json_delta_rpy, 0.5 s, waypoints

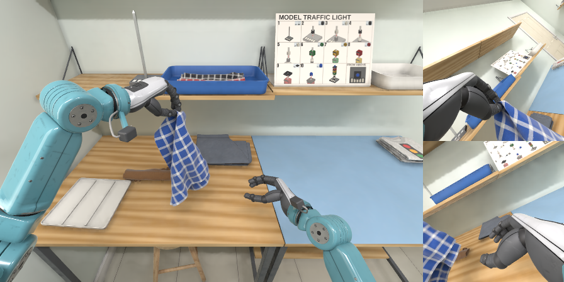R 538 -121 982, 36 86 -36, 92 -39 0, 40, tips 15 20 125, 21 74 125, 4 74 125. L 587 97 1224, 53 -36 -76, -62 44 -65, 0, tips 16 -41 123, 21 -54 125, 4 -56 124. Base. Head 0 34. Camera 139 0 1433, 83 0 -56, 0 -100 0

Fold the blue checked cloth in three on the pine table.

{"right": {"thumb": {"thumb_x": 0.1, "thumb_y": 0.0, "thumb_z": 0.0}, "index": {"index_x": 0.0, "index_y": 0.4, "index_z": -0.3}, "middle": {"middle_x": 0.0, "middle_y": -0.4, "middle_z": -0.2}}, "left": {"position": {"x": 0.5, "y": -1.8, "z": -1.3}, "rotation": {"roll": 0.0, "pitch": 0.3, "yaw": -12.8}, "thumb": {"thumb_x": 0.5, "thumb_y": -6.4, "thumb_z": -2.1}, "index": {"index_x": -0.7, "index_y": 5.4, "index_z": -2.2}, "middle": {"middle_x": 0.0, "middle_y": 0.3, "middle_z": 0.2}}, "base": {"forward": -0.1, "left": 0.0, "turn_left": 0.0}, "head": {"pan": 0.1, "tilt": 0.0}}
